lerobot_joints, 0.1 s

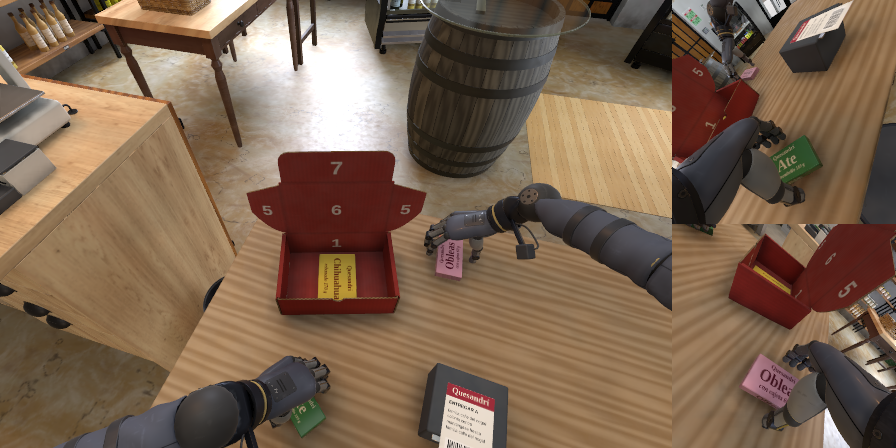R joints 51 48 -72 69 -72 53 107, 545 -272 826, 0 0 -100, 26 97 0, 84, tips 15 -2 125, 21 96 125, 4 97 125, -12 97 121, -28 98 106. L joints -3 44 -61 134 6 -57 19, 234 62 825, 0 0 -100, -60 80 0, 79, tips 15 0 125, 21 -93 125, 4 -94 125, -12 -94 121, -27 -95 107. Torso joints 775. Base. Head 0 52. Camera 125 0 1479, 61 0 -79, 0 -100 0
{"right_j1.pos": 51.1, "right_j2.pos": 48.5, "right_j3.pos": -72.3, "right_j4.pos": 69.3, "right_j5.pos": -71.5, "right_j6.pos": 53.0, "right_j7.pos": 106.5, "right_grip.pos": 87, "right_thumb_x.pos": 15.3, "right_thumb_y.pos": -2.3, "right_thumb_z.pos": 124.7, "right_index_x.pos": 21.0, "right_index_y.pos": 96.2, "right_index_z.pos": 125.2, "right_middle_x.pos": 4.0, "right_middle_y.pos": 96.7, "right_middle_z.pos": 125.4, "right_ring_x.pos": -12.3, "right_ring_y.pos": 97.3, "right_ring_z.pos": 121.4, "right_little_x.pos": -27.5, "right_little_y.pos": 97.5, "right_little_z.pos": 105.8, "left_j1.pos": -2.8, "left_j2.pos": 44.4, "left_j3.pos": -60.6, "left_j4.pos": 133.9, "left_j5.pos": 6.4, "left_j6.pos": -56.9, "left_j7.pos": 19.0, "left_grip.pos": 82, "left_thumb_x.pos": 14.9, "left_thumb_y.pos": 0.1, "left_thumb_z.pos": 124.6, "left_index_x.pos": 20.9, "left_index_y.pos": -93.2, "left_index_z.pos": 125.2, "left_middle_x.pos": 4.4, "left_middle_y.pos": -93.7, "left_middle_z.pos": 125.2, "left_ring_x.pos": -12.3, "left_ring_y.pos": -93.8, "left_ring_z.pos": 121.3, "left_little_x.pos": -27.4, "left_little_y.pos": -94.9, "left_little_z.pos": 107.1, "t1.pos": 774.6, "forward.pos": 0.0, "left.pos": 0.0, "turn_left.pos": 0.0, "pan.pos": 0.0, "tilt.pos": 52.1}

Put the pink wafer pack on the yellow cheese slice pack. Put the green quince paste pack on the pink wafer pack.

{"right_j1.pos": 50.6, "right_j2.pos": 47.9, "right_j3.pos": -72.2, "right_j4.pos": 68.4, "right_j5.pos": -71.4, "right_j6.pos": 52.6, "right_j7.pos": 105.6, "right_grip.pos": 88, "right_thumb_x.pos": 15.5, "right_thumb_y.pos": -2.6, "right_thumb_z.pos": 124.7, "right_index_x.pos": 21.0, "right_index_y.pos": 96.2, "right_index_z.pos": 125.1, "right_middle_x.pos": 4.0, "right_middle_y.pos": 96.8, "right_middle_z.pos": 125.4, "right_ring_x.pos": -12.3, "right_ring_y.pos": 97.1, "right_ring_z.pos": 121.5, "right_little_x.pos": -27.6, "right_little_y.pos": 97.4, "right_little_z.pos": 105.8, "left_j1.pos": -3.2, "left_j2.pos": 44.2, "left_j3.pos": -60.6, "left_j4.pos": 132.8, "left_j5.pos": 5.9, "left_j6.pos": -55.8, "left_j7.pos": 19.1, "left_grip.pos": 82, "left_thumb_x.pos": 15.0, "left_thumb_y.pos": -0.5, "left_thumb_z.pos": 124.6, "left_index_x.pos": 20.9, "left_index_y.pos": -93.8, "left_index_z.pos": 125.2, "left_middle_x.pos": 4.4, "left_middle_y.pos": -93.9, "left_middle_z.pos": 125.2, "left_ring_x.pos": -12.3, "left_ring_y.pos": -94.0, "left_ring_z.pos": 121.3, "left_little_x.pos": -27.3, "left_little_y.pos": -95.4, "left_little_z.pos": 106.6, "t1.pos": 774.7, "forward.pos": 0.0, "left.pos": 0.0, "turn_left.pos": 0.0, "pan.pos": 0.1, "tilt.pos": 52.0}
